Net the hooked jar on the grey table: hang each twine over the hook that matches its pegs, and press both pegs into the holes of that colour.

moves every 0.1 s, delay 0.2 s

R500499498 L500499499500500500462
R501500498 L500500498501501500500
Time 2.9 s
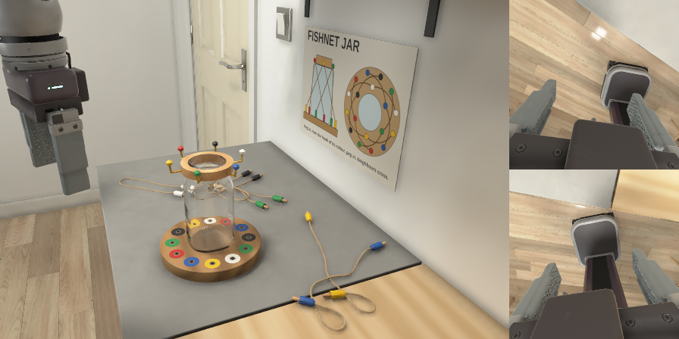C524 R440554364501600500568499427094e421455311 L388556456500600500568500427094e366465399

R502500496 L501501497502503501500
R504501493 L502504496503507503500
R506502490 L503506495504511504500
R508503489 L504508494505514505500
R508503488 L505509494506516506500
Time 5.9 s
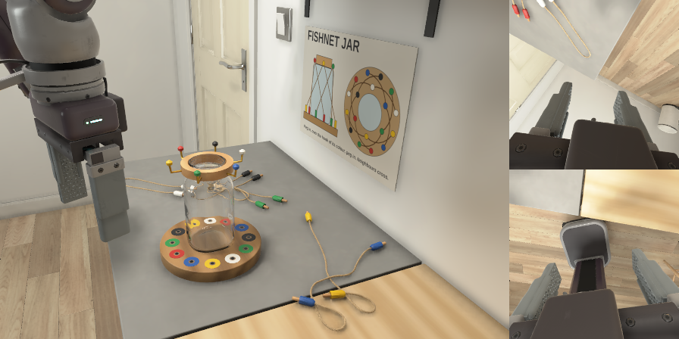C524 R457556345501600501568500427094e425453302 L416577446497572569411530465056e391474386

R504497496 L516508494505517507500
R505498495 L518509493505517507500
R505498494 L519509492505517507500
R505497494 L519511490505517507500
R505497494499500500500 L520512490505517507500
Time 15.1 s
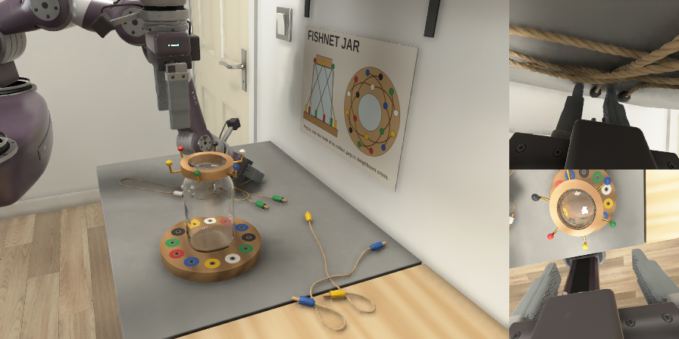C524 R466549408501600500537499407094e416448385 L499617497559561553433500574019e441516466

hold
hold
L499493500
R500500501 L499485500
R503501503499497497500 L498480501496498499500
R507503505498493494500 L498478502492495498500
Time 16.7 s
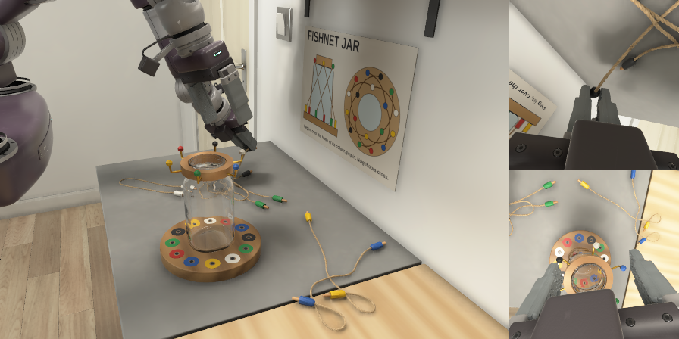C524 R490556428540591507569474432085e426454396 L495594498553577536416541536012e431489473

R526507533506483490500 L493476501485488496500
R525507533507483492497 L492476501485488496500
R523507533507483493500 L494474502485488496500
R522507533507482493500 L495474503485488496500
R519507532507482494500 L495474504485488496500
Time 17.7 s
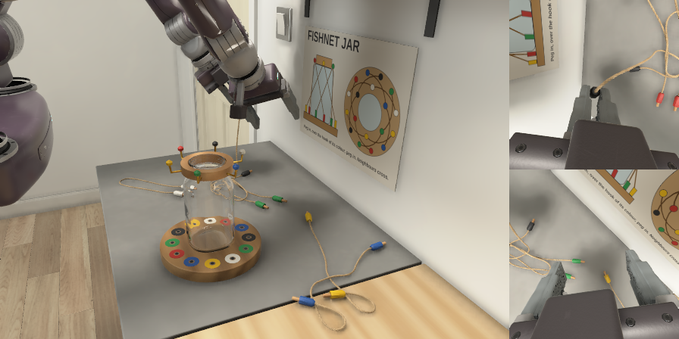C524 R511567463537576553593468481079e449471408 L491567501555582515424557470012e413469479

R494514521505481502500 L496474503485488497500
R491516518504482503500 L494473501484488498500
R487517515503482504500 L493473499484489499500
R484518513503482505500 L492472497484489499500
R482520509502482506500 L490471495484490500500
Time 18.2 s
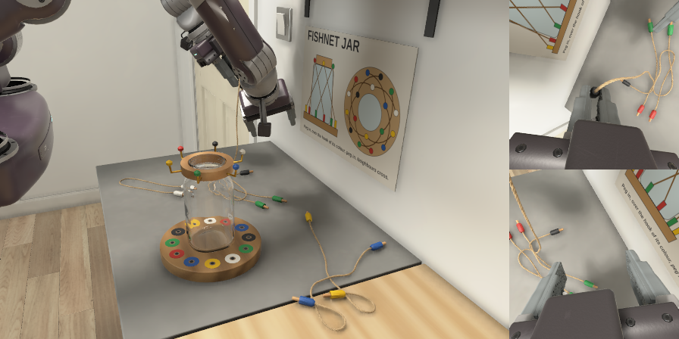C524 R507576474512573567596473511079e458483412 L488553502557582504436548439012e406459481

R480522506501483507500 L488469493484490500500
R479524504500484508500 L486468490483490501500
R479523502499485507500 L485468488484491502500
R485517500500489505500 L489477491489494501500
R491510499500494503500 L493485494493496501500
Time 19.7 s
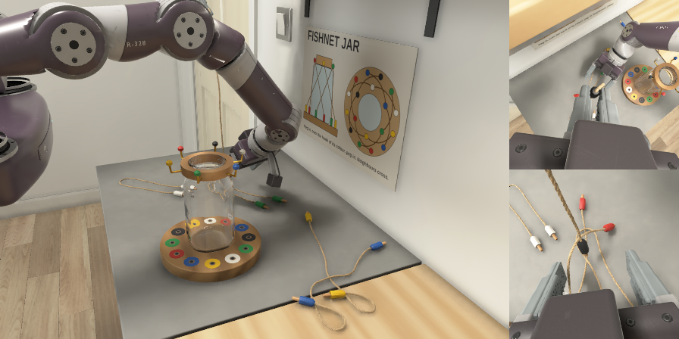C524 R487604475456571556579500562079e468515418 L472518489558578477463500407012e380447473

R499499499
hold
hold
L499499499
hold
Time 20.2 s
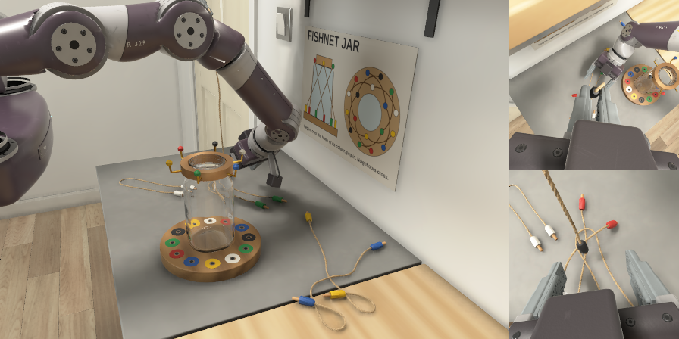C524 R487603475456571556579500562079e468515418 L472518489558578477463500407012e380447473

hold
hold
hold
hold
hold
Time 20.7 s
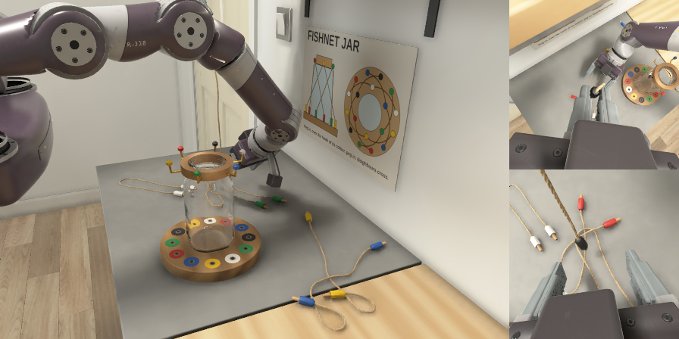C524 R487603475456571556579500562079e468515418 L472518489558578477463500407012e380447473

hold
hold
hold
hold
hold
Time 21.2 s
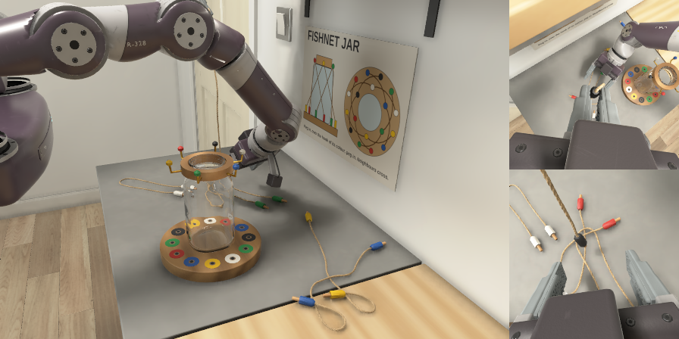C524 R487603475456571556579500562079e468515418 L472518489558578477463500407012e380447473

hold
hold
hold
hold
hold
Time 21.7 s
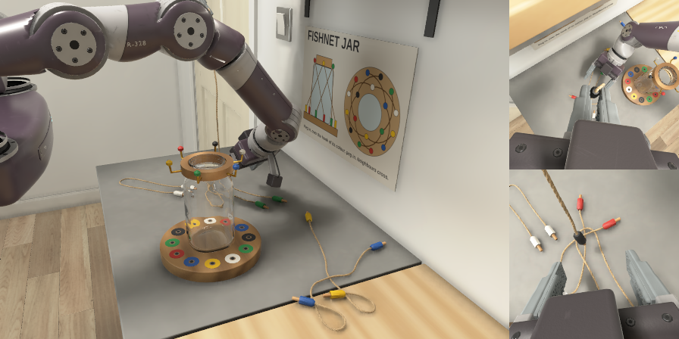C524 R487603475456571556579500562079e468515418 L472518489558578477463500407012e380447473

hold
hold
hold
hold
hold
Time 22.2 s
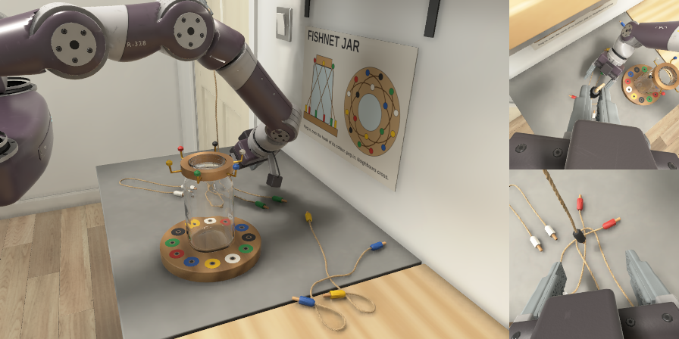C524 R487603475456571556579500562079e468515418 L472518489558578477463500407012e380447473

hold
hold
hold
hold
hold
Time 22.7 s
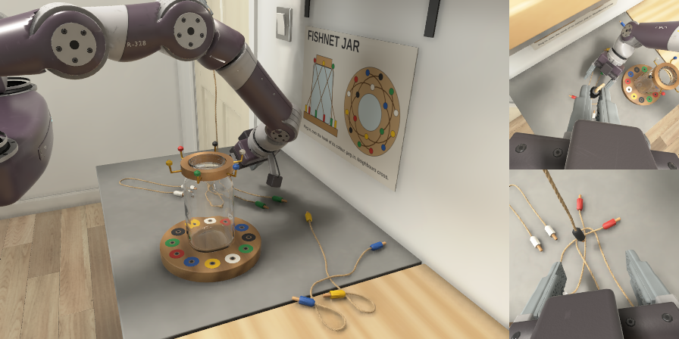C524 R487603475456571556579500562079e468515418 L472518489558578477463500407012e380447473

hold
hold
hold
hold
R495499501500500500465
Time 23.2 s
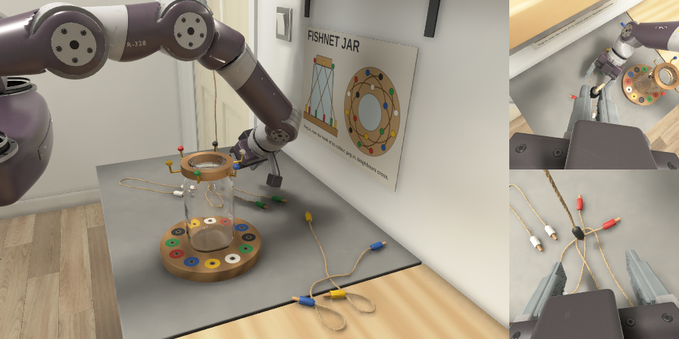C524 R487603475456571556579500562079e468515418 L472518489558578477463500407012e380447473

R490500504
R483500509500499500500 L499499499
R478500512500498500500
R477500515
R479500517500499500500
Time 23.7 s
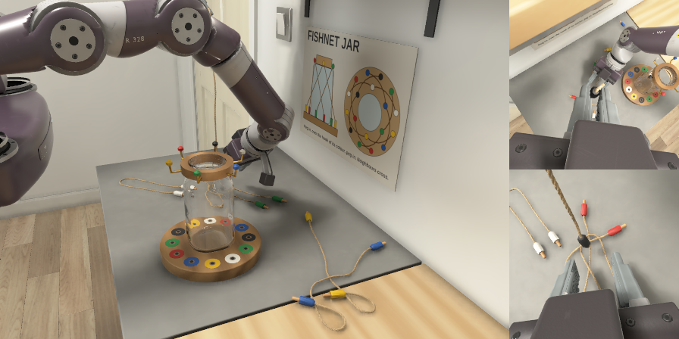C524 R481604479456571555578500563044e466513421 L472518489558578477463500407012e380447473

R485499515
R491499509
R496499504
hold
hold
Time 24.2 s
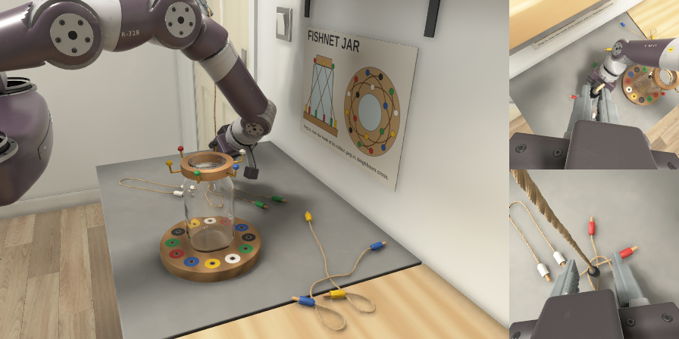C524 R474604486455571555577500564044e462512426 L472518489558578477463500407012e380447473

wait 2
R499499499500500500460
R499499499500500500460
R499499499500500500460
R499499499500500500486
hold
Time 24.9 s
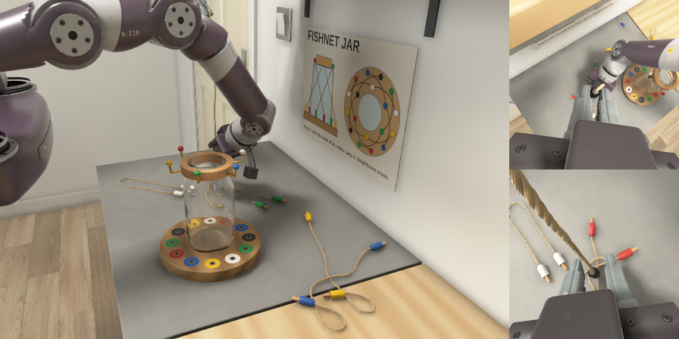C524 R474604486455571555577500564013e462512426 L472518489558578477463500407012e380447473

hold
hold
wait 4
R505498496 L498498497500501500500
R512496491 L497498494500503500500
R522495483 L494499487500506500500
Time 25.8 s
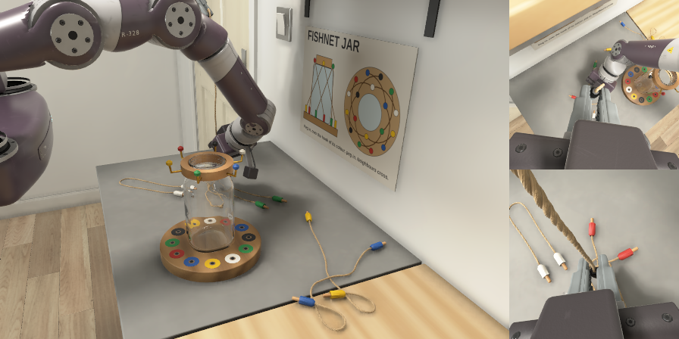C524 R474604485455571554577500564012e463512425 L472518489558578477463500407012e380447473

R530494475 L491502477500509500500
R536494468 L487506466500512501500
R538494464 L484509457500515501500
R538492463500501500500 L481510454500517500500
R537490462500503500500 L478511455500518500500
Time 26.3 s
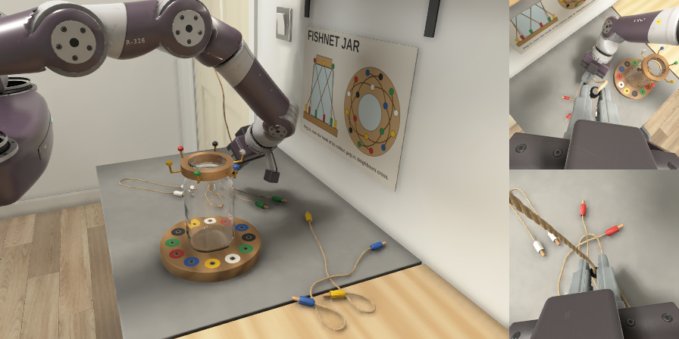C524 R489602473455571555577500564012e470517415 L467519478553579469449500414012e377446470

R532490459500504499500 L477515457499517500500
R528491455500504499500 L478518459499515500500
R524492453500503500500 L479521460499514501500
R521495451500503500500 L480524461500512501500
R517496453500503500500 L482525464500510500500
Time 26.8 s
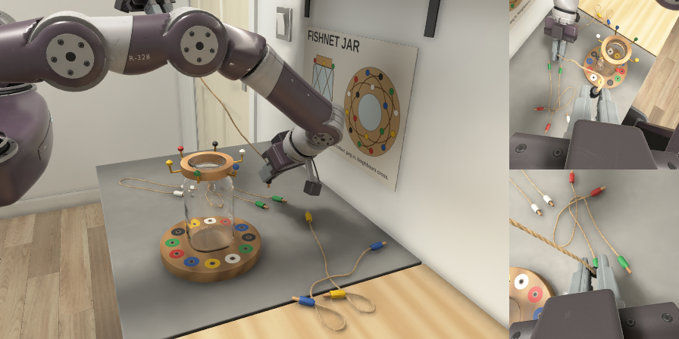C524 R508597451458571557581500559012e477519400 L457528454542579455426501433012e375446467

R513497458500503500500 L484523469500508500500
R508498470499502500500 L488517478499506500500
R504499482499501500500 L493511487499504500500
R501499492 L496505495
hold
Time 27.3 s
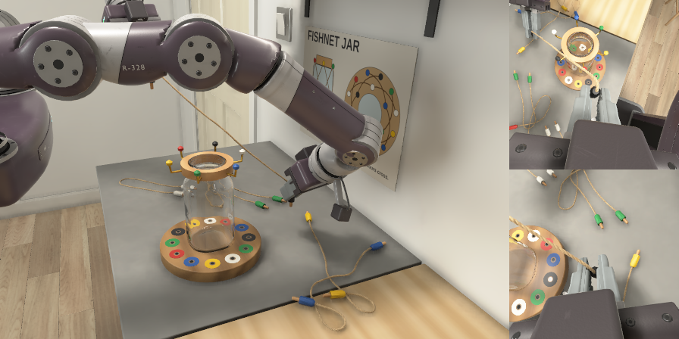C524 R516596430461571559584500555012e479520388 L450540438534579449417500445012e379447466

hold
R498499501
hold
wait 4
R497500500 L499500500499502499500
R496501499500499500500 L498500500498505499500
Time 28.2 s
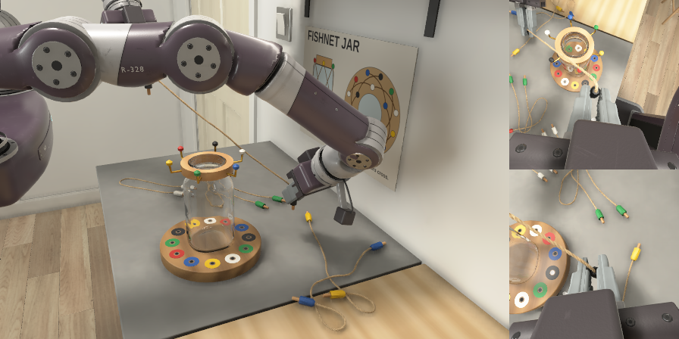C524 R516596429461571559584500555012e479520388 L449540437533579449416500445012e379447466

R493504498500498500500 L497501499497509498500
R490506498500496500500 L495503498496512498500
R488508497500495500500 L490508497495513498500
R487509497500494500500 L486512497495513498500
R488508498500495499500 L483517498497509499500
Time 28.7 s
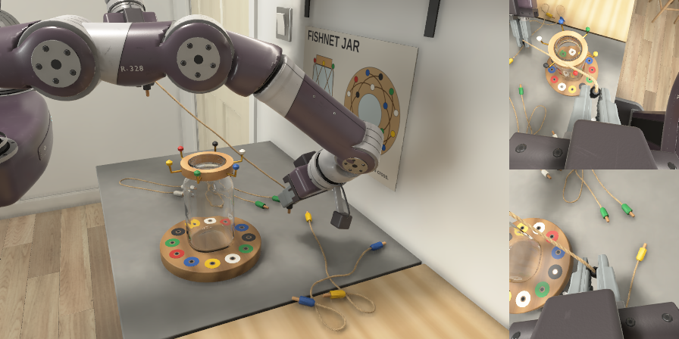C524 R512599428458571557581500559012e479520388 L447543436526575439408500461012e385449467

R491506500500496499500 L481520500499504500500
R494504501500497500500 L480521502
R495502501 L481522503500501500500
R496501500500499500500e501501501 L483523503e510510504
R497501500 L486523503
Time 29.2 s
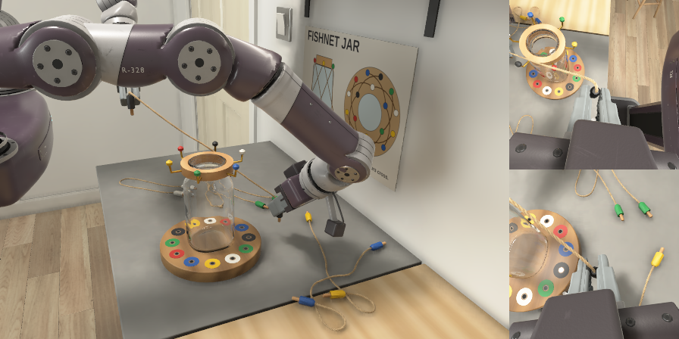C524 R508602427454571554576500564012e479521389 L439552436521572434405500469012e391452469

R497501501500499500500 L488522503
R498500501 L491523502
R498500501500499500500 L495526501
L497529501501499500500
R498498501 L499531501502497500500
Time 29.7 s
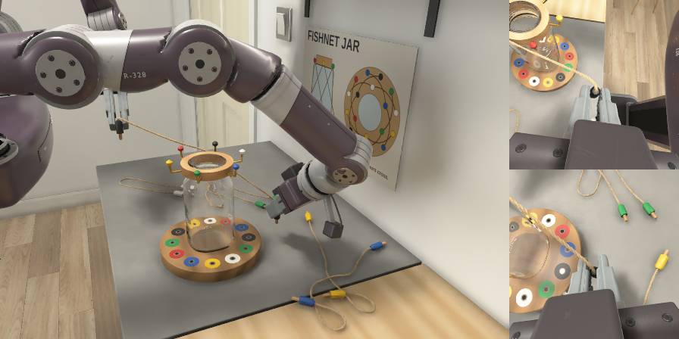C524 R507603428454571553575500566012e479522389 L434567437521572434405499470012e400459472

R498498501500499500500 L500533501502495500500
R498498501 L500535501503494500500
R498498501 L501536501504493501500
R498498501500499500500 L502537501504492501500
R498498501500498500500 L505537500503490501500
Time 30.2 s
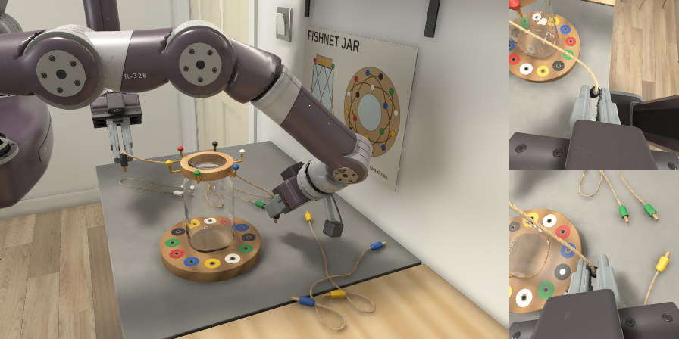C524 R507603428453571553575500566012e479521390 L434584437524575438407500463012e413473473

R494499498500495500500e500503502 L514531496503487501500e511528485
R489501495500492500500 L524524491502484500500
R484501492500489500500 L531516485502484500500
R481501490500488500500 L535511481502484500500
R480500489500488500500 L533506481501485500500
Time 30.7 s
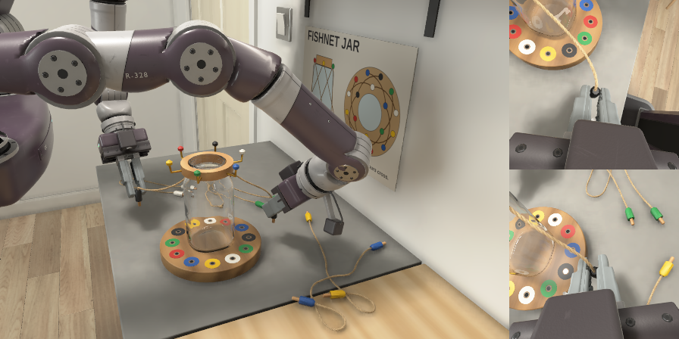C524 R504603427448571548568500573012e479522390 L442601435535578448417499444012e421488464

R479500489500489500500 L529503483501487500500
R482499491500491500500 L522500487500491500500
R487498494500493500500 L515498490500494499500
R492499497 L507498495
L502498498500499500500
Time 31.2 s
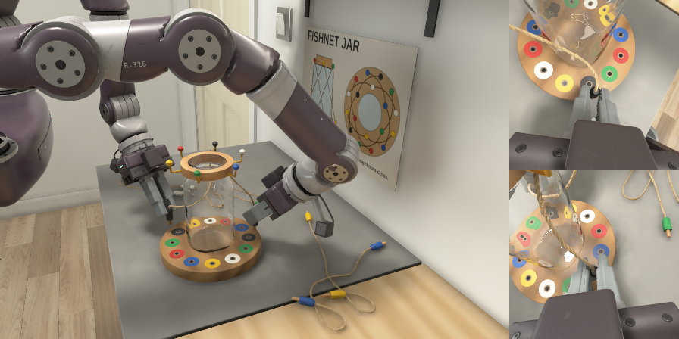C524 R495604421440570538552499585012e479517391 L458604426545579458432500426012e422490452

hold
hold
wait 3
R499498501
hold
hold
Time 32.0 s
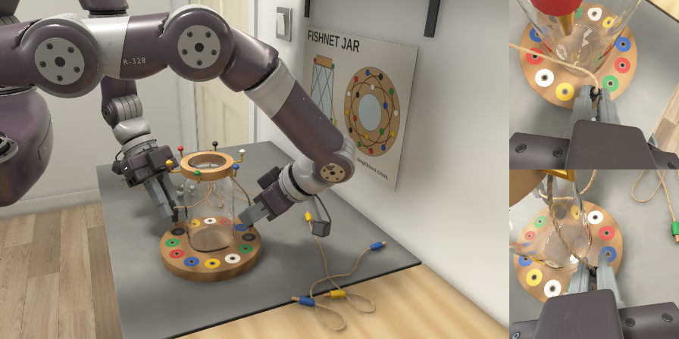C524 R494604421439570537551500586012e478517391 L459604425545579459433500426012e422490452

hold
R497503500498500498500 L500502502
R495506500497500497500 L502505503
R496506500 L501506502
R498504500 L500505501
R499504500 L499504500
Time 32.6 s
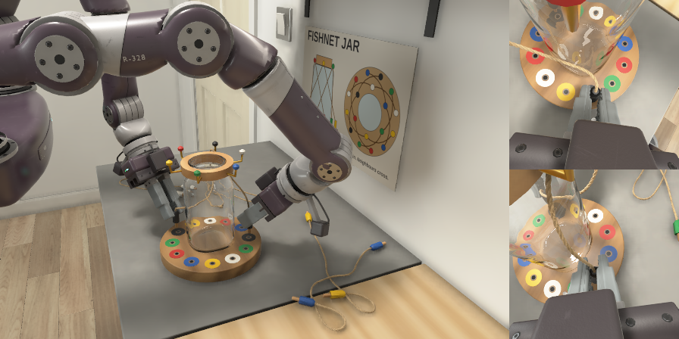C524 R493606421441573535552500586012e478516392 L460606426545579459433500426012e423492452

R498504500 L498504500
R498504501 L498505500
R499504501 L499504501
L498503501
hold
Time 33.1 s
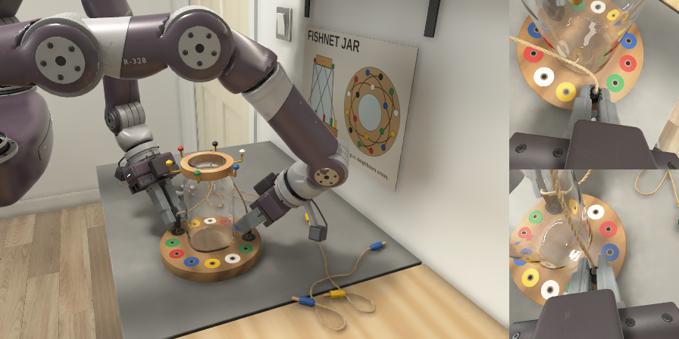C524 R493608421441573535551500586012e478518392 L460608426546579459433500426012e424494452

hold
hold
R498503500 L499502501
R498505500 L499504501
R498505500 L498505501
R498505501 L498505501
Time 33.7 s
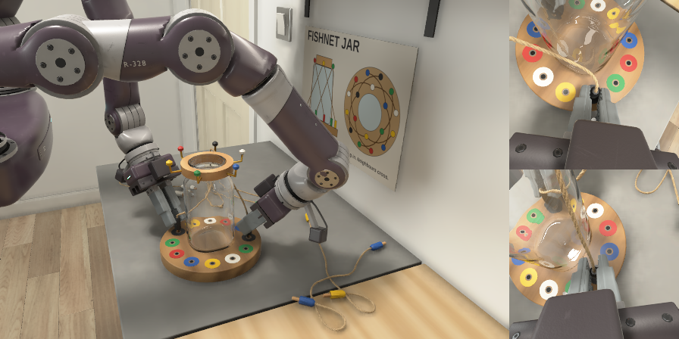C524 R493609421441573535551500586012e479519392 L460609426546579458433500426012e425495452

R498507501 L499507501
R498508500 L499507501
L499506501
hold
hold
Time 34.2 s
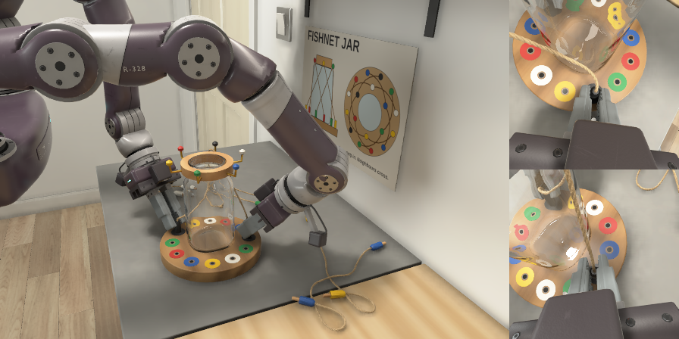C524 R493611421441572535552500586012e479521392 L460611426546578458433500426012e425497452

hold
R498502500 L499502501
R498501500499500499511 L499501501501500501511
R498500500
R498499500500500500500 L499500501
hold
R499498500 L498498500
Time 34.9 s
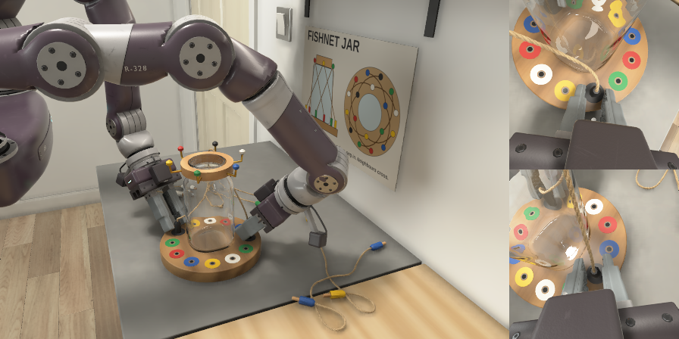C524 R493611421441573535552500586023e479520392 L460611426545579459433500426023e425497452

R504495497 L493495504
R510491493500501500500 L488491509
R515487492500507500500 L486488512
R517484492500514500500 L485485514
R519480491500517500500 L483481515
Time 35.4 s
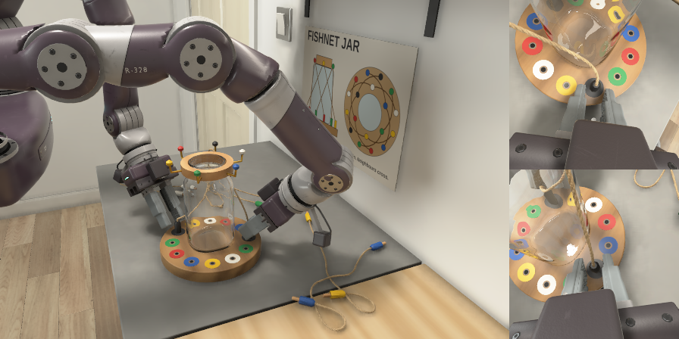C524 R496609419442573536553500585023e479520389 L457609428546579459433500426023e423493455

R520477491500517500500 L482478516
R517480493500513499500 L486481513
R511486495500508499500 L490487509
R505493498500504500500 L495494505
L498498501
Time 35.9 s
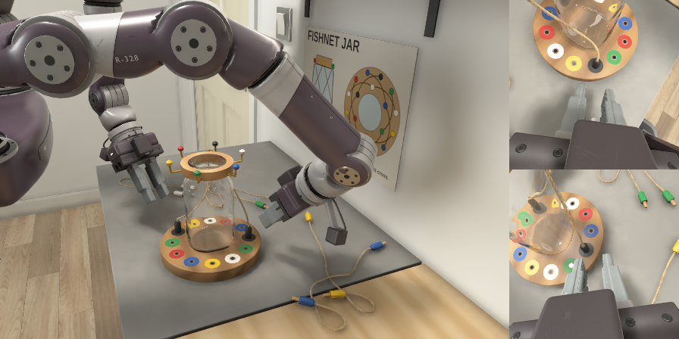C524 R507598414455573551575500567023e479513382 L448599436546579459433500426023e418484461

R499499500
hold
hold
hold
R501500500500499498533
R503501500500498495500
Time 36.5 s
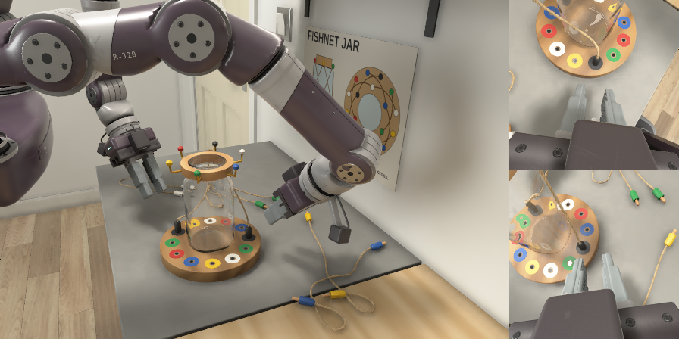C524 R507598414455573552575500566023e479513382 L448598436545579459433500426023e417483461

R505503500500497490500
R507504499501495486500
R508504498501493484500
R508503498501492483500
R506503498501492482500
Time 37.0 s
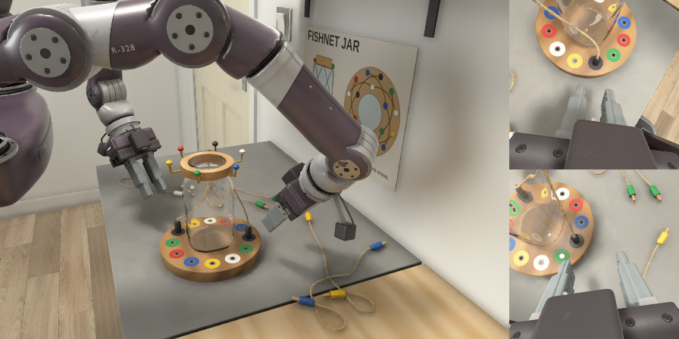C524 R511600413464579550570487570056e478509382 L448598436545579459433500426023e417484461

R505502498501492482500
R503502498501492482500
R503502498500492482500
R502502498500492483500
R503502499500492483500
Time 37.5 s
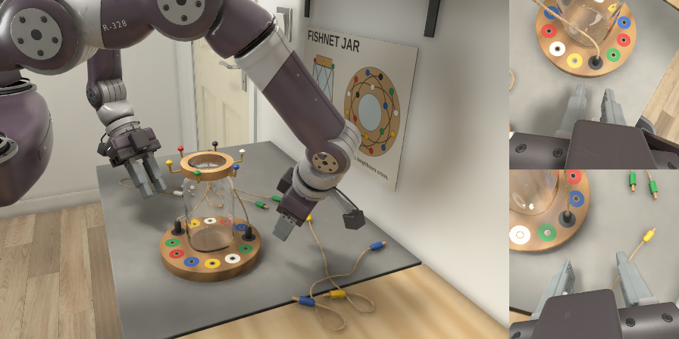C524 R514602412484586549550465579056e476500382 L448598436545579459433500426023e417484461

R504502499499492482500
R505502500498491482500
R506501500498491483500
R509501501497492483500
R512501502497492482500
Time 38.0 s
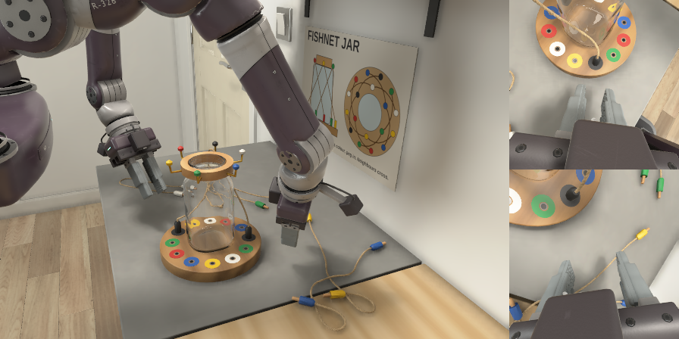C524 R517604412504588547523453585056e474496383 L448598436545579459433500426023e417484461

R514501502496492483500
R518500503496492483500
R520499504496492483500
R522498505495491483500
R524498507495491483500
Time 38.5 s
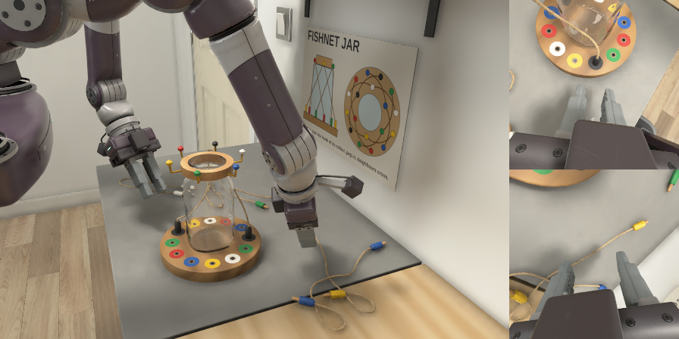C524 R526605413527586544492456590056e473496385 L448598436545579459433500426023e417484461

R525498507495492484500
R526498507495492484500
R527498508494492483500
R528498508494492483500
R527498507494492483500
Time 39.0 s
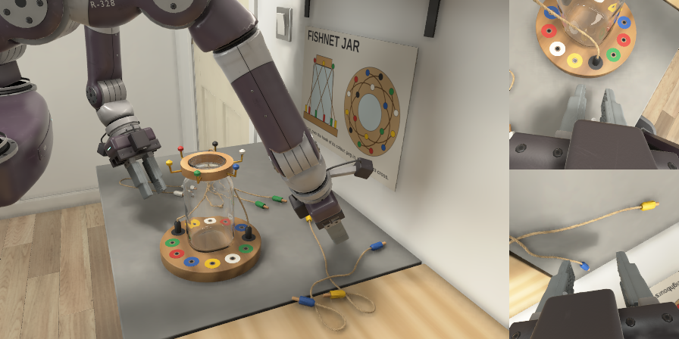C524 R539605417543580542469470590056e473503388 L448598436545579459433500426023e417484461

R526498506493492484500
R524498505493493485500
R520499504494493486500
R514500503496495489500
R508499502497497493500e493517500 Le502500500
